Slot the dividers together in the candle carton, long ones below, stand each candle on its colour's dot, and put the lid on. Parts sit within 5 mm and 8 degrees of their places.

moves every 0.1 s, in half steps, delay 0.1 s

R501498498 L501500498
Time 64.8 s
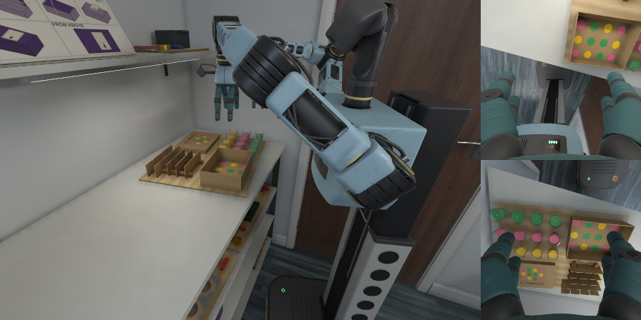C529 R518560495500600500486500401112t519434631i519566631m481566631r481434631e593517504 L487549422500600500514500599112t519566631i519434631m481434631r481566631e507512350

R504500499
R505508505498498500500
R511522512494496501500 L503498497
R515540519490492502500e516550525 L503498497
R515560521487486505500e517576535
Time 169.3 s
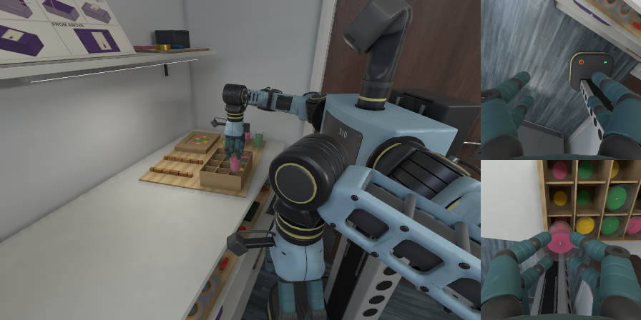C529 R492595438500600501526499597021t519481630i519518630m481518630r481481630e530560502 L514585300500600500493500600076t519546631i519454631m481454631r481546631e575552259

hold
R502512501
R503528503
R505552503
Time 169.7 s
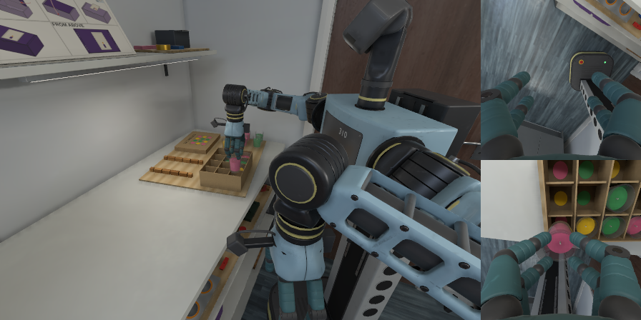C529 R492597438500600500526500597021t519481630i519518630m481518630r481481630e530561502 L514585300500600500493500600076t519546631i519454631m481454631r481546631e575552259

R505568503
R504574501
R502572501
R502558501
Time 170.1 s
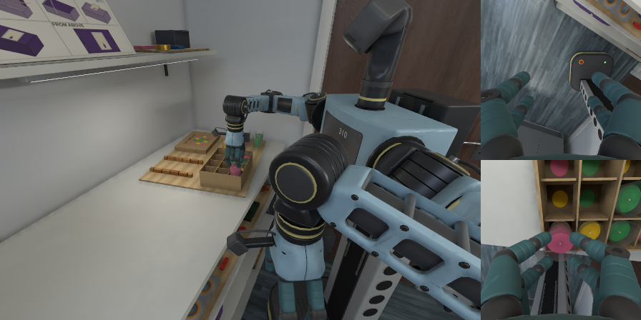C529 R492608439500600500526499597021t519481630i519518630m481518630r481481630e532564503 L514585300500600500493500600076t519546631i519454631m481454631r481546631e575552259

R502544501
R502528501t499510497i500484494m500483494r500517494
Rt499502499i500496498m500496498r500505498
R502506500t499496501i500504501m500504501r500497501
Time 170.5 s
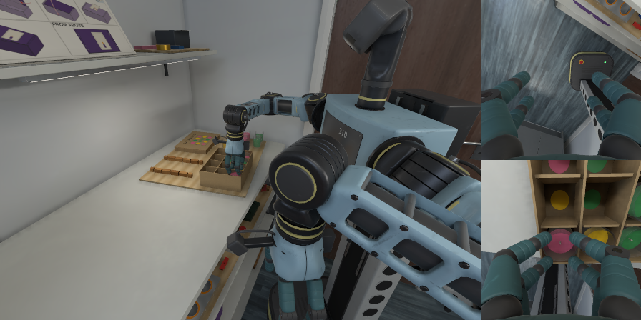C529 R492614439500600500526500597021t519481630i519519630m481518630r481481630e533566503 L514585300500600500493500600076t519546631i519454631m481454631r481546631e575552259

Rt499495501i500505501m500506501r500495501
Rt500495501i500506501m500506501
Ri500504501
Ri500501500m500501500
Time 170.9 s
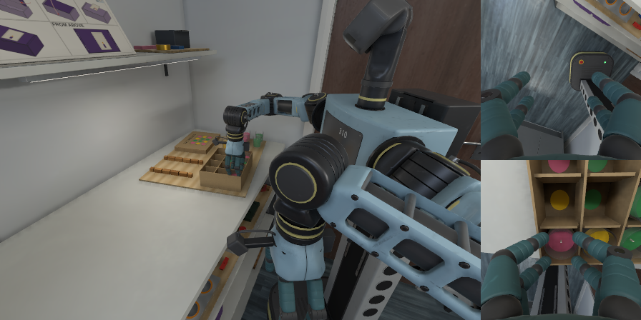C529 R492614439500600500526500597030t519477631i519524631m481523631r481478631e533566503 L514585300500600500493500600076t519546631i519454631m481454631r481546631e575552259

Rt500498501
Rr500497500
Rt500498501
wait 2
R502484500t500497500r500497501
R501468506
R497464538
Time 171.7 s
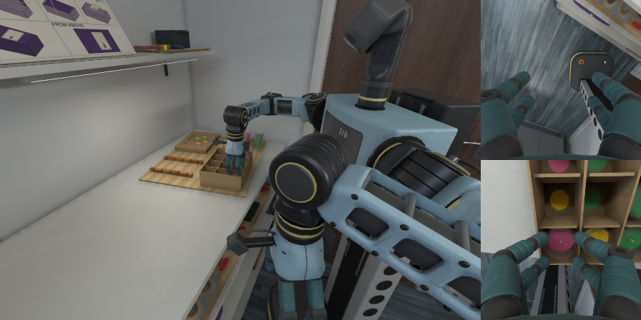C529 R492613439500600500526500597031t519476631i519523631m481524631r481476631e533565503 L514585300500600500493500600076t519546631i519454631m481454631r481546631e575552259

R493470580t500495500i500507500m500506500r500494500
R487482621r500495500
R483492648i500506500m500506500
R482500661
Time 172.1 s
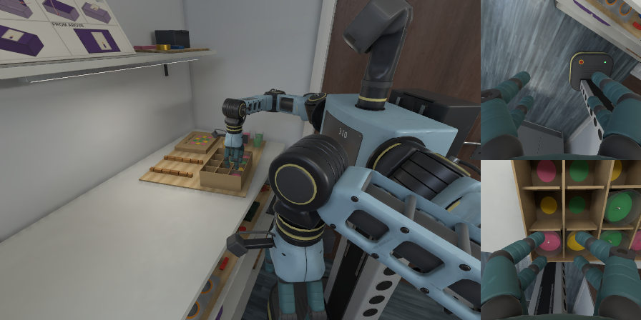C529 R491608450500600500526500597041t519471631i519528631m481528631r481471631e543561509 L514585300500600500493500600076t519546631i519454631m481454631r481546631e575552259

R481502665
R481502665
R481502665
R482502667
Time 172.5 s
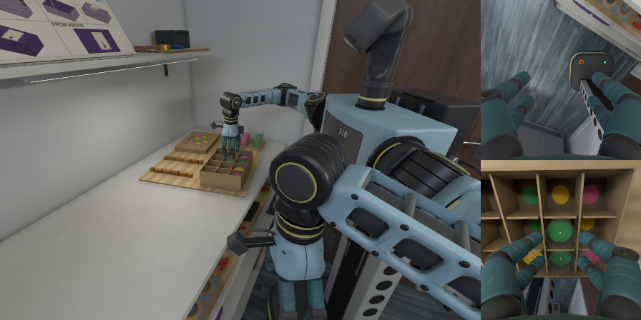C529 R487609476500600499526501597043t519470631i519530631m481530631r481470631e555555513 L514585300500600500493500600076t519546631i519454631m481454631r481546631e575552259

R482502667
R482504667
R481504665
R482504659
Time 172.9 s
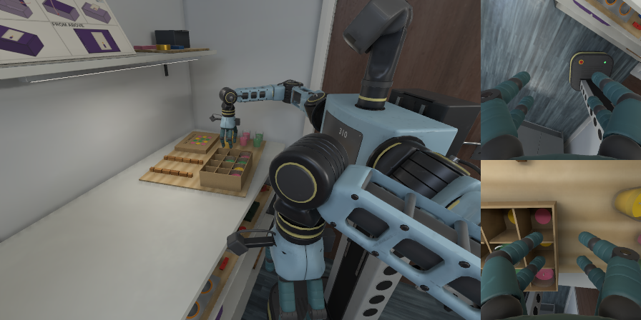C529 R483609501500600499526501597043t519470631i519530631m481530631r481470631e559554514 L514585300500600500493500600076t519546631i519454631m481454631r481546631e575552259

R483504646
R488504618
R491502587
R496500548
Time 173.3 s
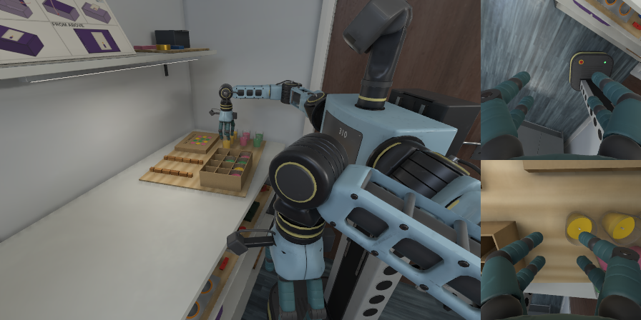C529 R480610523500600499526501597043t519470631i519530631m481530631r481470631e556555513 L514585300500600500493500600076t519546631i519454631m481454631r481546631e575552259

R498500523502500500500
hold
hold
hold
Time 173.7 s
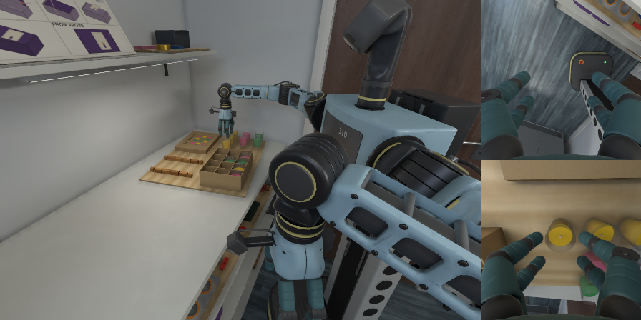C529 R479610528500600500526500597043t519470631i519530631m481530631r481470631e554556513 L514585300500600500493500600076t519546631i519454631m481454631r481546631e575552259

R501498498
R501500498
R501510498
R501522498
R501532498
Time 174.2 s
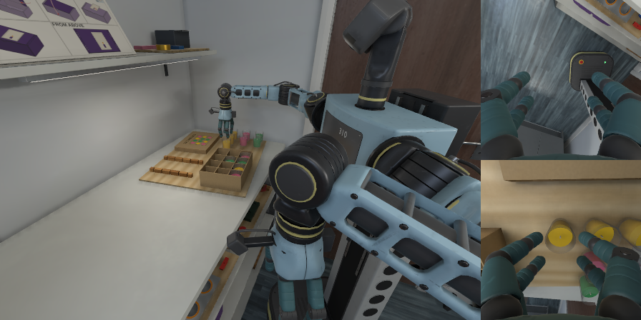C529 R479612528500600500526500597043t519470631i519530631m481530631r481470631e554556513 L514585300500600500493500600076t519546631i519454631m481454631r481546631e575552259

R501534498
R501526498
hold
hold
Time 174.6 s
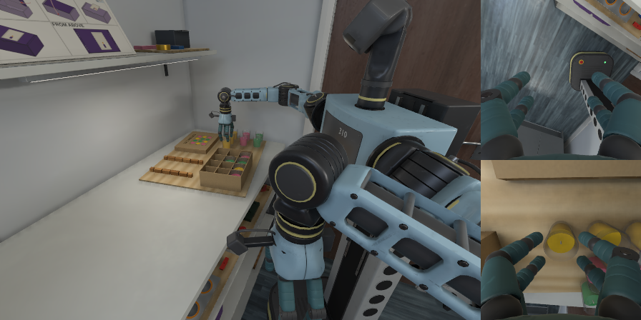C529 R479616528500600500526500597043t519470631i519530631m481530631r481470631e554557513 L514585300500600500493500600076t519546631i519454631m481454631r481546631e575552259

Rt500505500i500495500m500495500r500506500
hold
Rt500505500m500495500
Rt500505500i500495500m500495500r500506500
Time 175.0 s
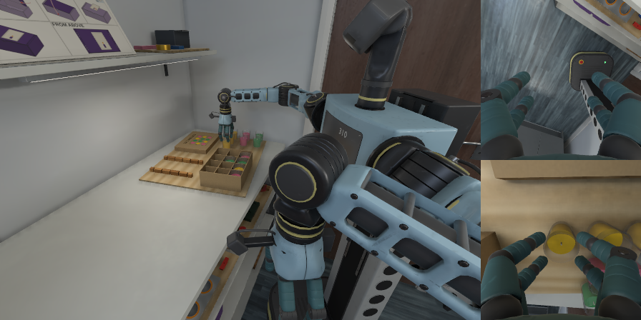C529 R479616528500600500526500597035t519475631i519526631m481526631r481475631e554557513 L514585300500600500493500600076t519546631i519454631m481454631r481546631e575552259

Rt500505500i500495500m500494500r500506500
Rt500505500m500499500r500501500
R502498500t500505498i500492498m500490497r500510497
hold
hold
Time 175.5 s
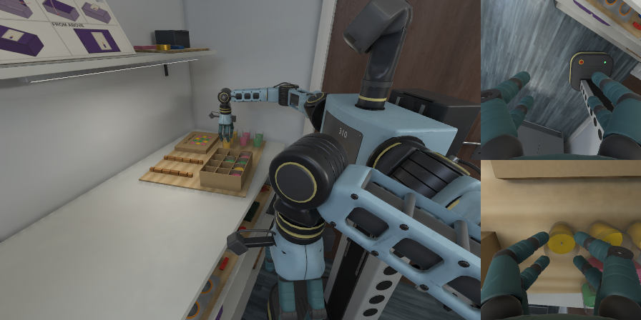C529 R479616528500600500526500597028t519479631i519523631m481524631r481478631e554557513 L514585300500600500493500600076t519546631i519454631m481454631r481546631e575552259

Rt500505499i500492498m500491498r500509498
Rt500505499i500493498m500493498r500508498
Ri500492498m500492498r500509497
Rt500505498i500491497m500490497r500510496
Rt500506498i500489497m500489497r500511496
Rt500507498i500488496m500488496r500513496
R502500500t500508498i500487496m500486496r500514495
R502486500i500485495m500485495r500515495
R502466500t499509497i500484494m500484494r500516494
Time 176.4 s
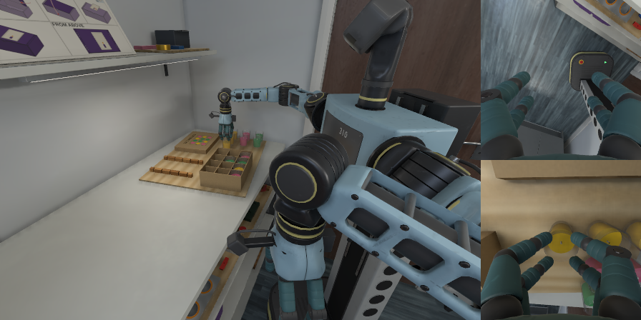C529 R479616528500600500526500597021t519482630i519520630m481519630r481482630e554557513 L514585300500600500493500600076t519546631i519454631m481454631r481546631e575552259

R502432500t499510496i500483493m500483493r500518493
R503404495t499509497i500485495m500485495r500516494
R506390482i500483494m500483494r500517493
R511394460t499511496i500481493m500481493r500520492
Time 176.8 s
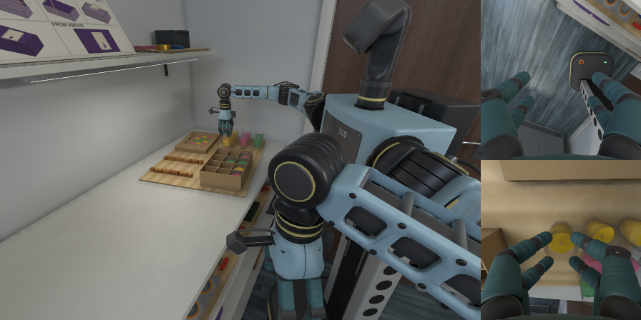C529 R479606528500600500526500597021t519482630i519520630m481519630r481482630e554555513 L514585300500600500493500600076t519546631i519454631m481454631r481546631e575552259

R520424421t499513495i500478491m500478491r500522490
R528456382t499514494i500477490m500477490r500523489
R534482354
R539496340
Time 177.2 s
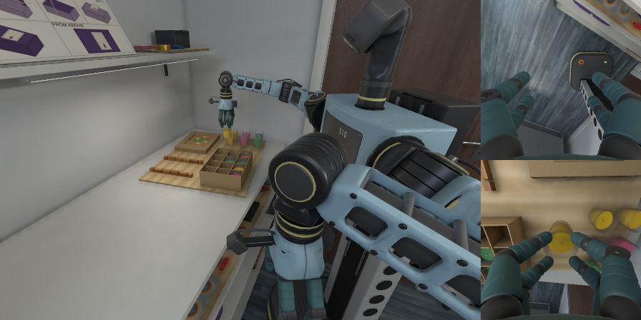C529 R482595516500600501526500597021t520482630i519520630m481519630r481482630e558553514 L514585300500600500493500600076t519546631i519454631m481454631r481546631e575552259

R539500342
R535502351
R530502379
R523502410
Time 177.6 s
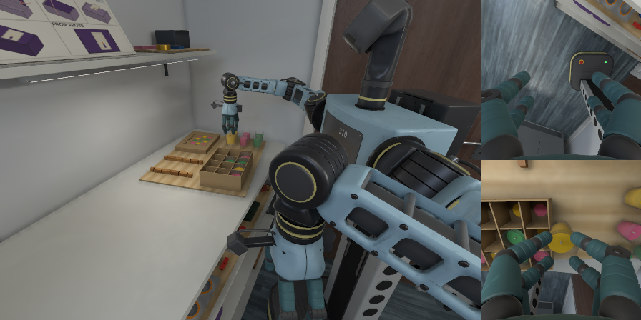C529 R487595492500600501526499597021t520482630i519520630m481519630r481482630e560552514 L514585300500600500493500600076t519546631i519454631m481454631r481546631e575552259

R516502447
hold
hold
R503500495
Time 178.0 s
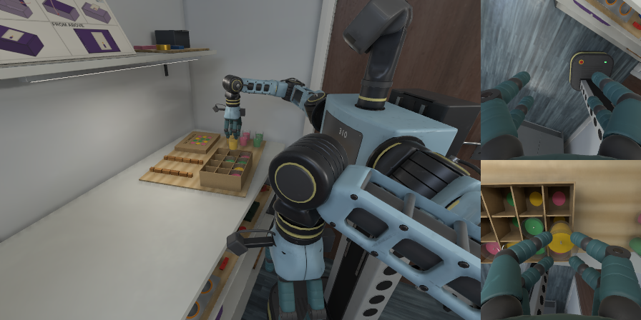C529 R490595484500600500526500597021t520482630i519520630m481519630r481482630e559552514 L514585300500600500493500600076t519546631i519454631m481454631r481546631e575552259

hold
hold
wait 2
R502512500
R502528500
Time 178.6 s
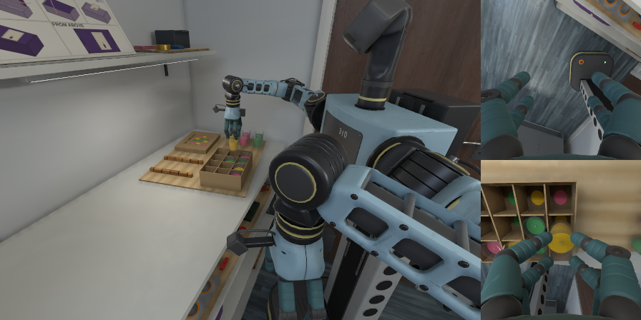C529 R490595483500600500526500597021t520482630i519520630m481519630r481482630e559552514 L514585300500600500493500600076t519546631i519454631m481454631r481546631e575552259

R502552500
R502566500
R502574500
R502570500
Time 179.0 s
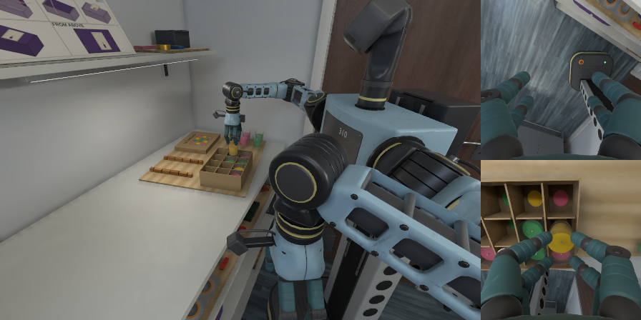C529 R490605483501600500526500597021t520482630i519520630m481519630r481482630e559553514 L514585300500600500493500600076t519546631i519454631m481454631r481546631e575552259

R502558500500498502500
R502544500t499513495m500478490r500523490
R502528500t499509497i500483494m500484494r500517494
Rt499500500i500495499m500495499r500504499
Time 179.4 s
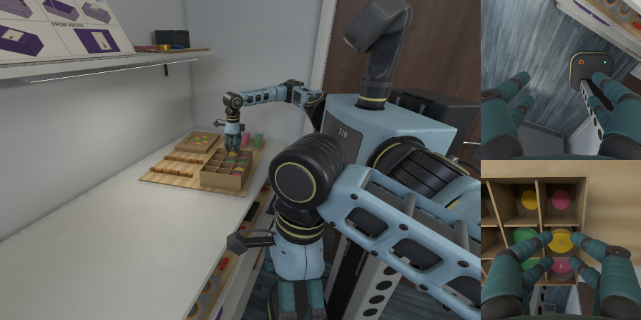C529 R489613483500600500525500597020t520483630i519520630m481519630r481482630e560553514 L514585300500600500493500600076t519546631i519454631m481454631r481546631e575552259

Rt499495501i500503500m500504500r500496500
Rt499494502i500505501m500505501r500494501
Rt499494501m500506501r500494501
hold
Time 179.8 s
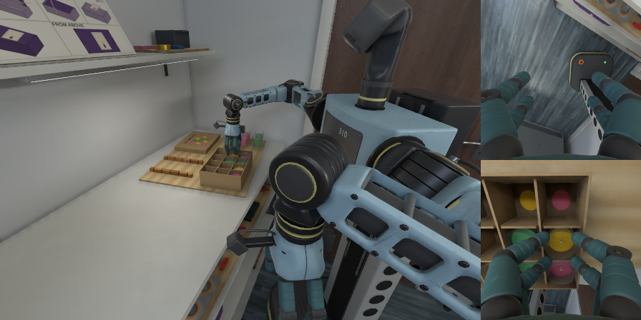C529 R489614483500600500525500597029t519477631i519523631m481522631r481478631e560553514 L514585300500600500493500600076t519546631i519454631m481454631r481546631e575552259

R502500500t499499500i500501500m500501500r500499500
hold
Rt500501500
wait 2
R502484500m500501500
R503470505
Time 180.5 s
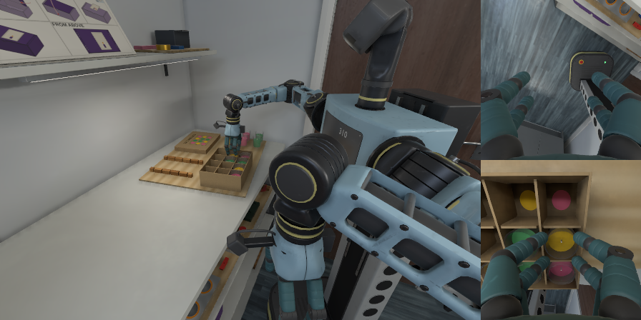C529 R489613483500600500525500597030t519476631i519523631m481523631r481477631e560553514 L514585300500600500493500600076t519546631i519454631m481454631r481546631e575552259

R510464533
R520468565t500494500i500506500m500506500r500494500
R529482602i500507500m500507500r500493500
R536492629t500494500m500506500
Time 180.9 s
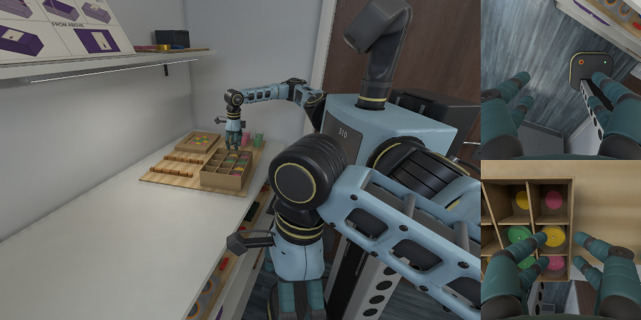C529 R491609491500600500525500597038t519472631i519527631m481527631r481473631e564550514 L514585300500600500493500600076t519546631i519454631m481454631r481546631e575552259

R538500645i500503500
R539504651t500499500
R539504651e540486496
R539504651e528494497
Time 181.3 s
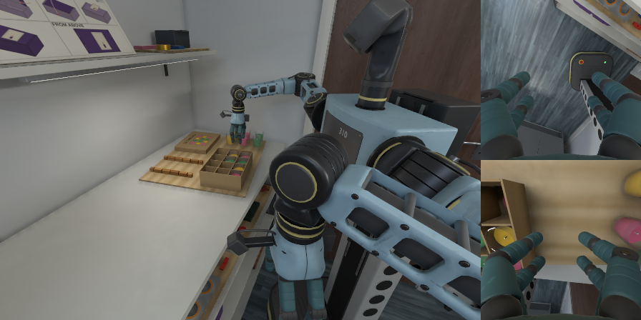C529 R496609513500600499525501597043t519470631i519530631m481530631r481470631e573545514 L514585300500600500493500600076t519546631i519454631m481454631r481546631e575552259

R539504643e514496499
R537504631e504496499
R530504604e498500500
R521502575
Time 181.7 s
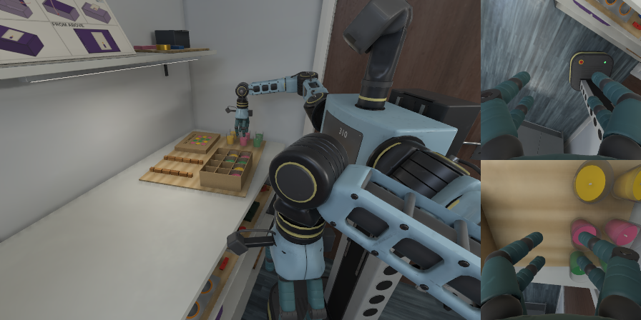C529 R501610535500600499525501597043t519470631i519530631m481530631r481470631e574544513 L514585300500600500493500600076t519546631i519454631m481454631r481546631e575552259

R513500544
hold
hold
hold
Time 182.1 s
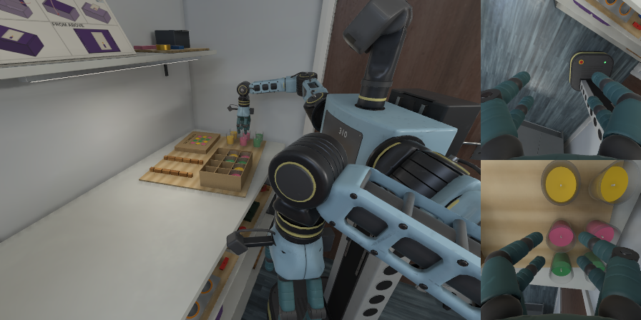C529 R503610540499600500525500597043t519470631i519530631m481530631r481470631e574545514 L514585300500600500493500600076t519546631i519454631m481454631r481546631e575552259

hold
R501510498
R501524498
R501534498
R501536498
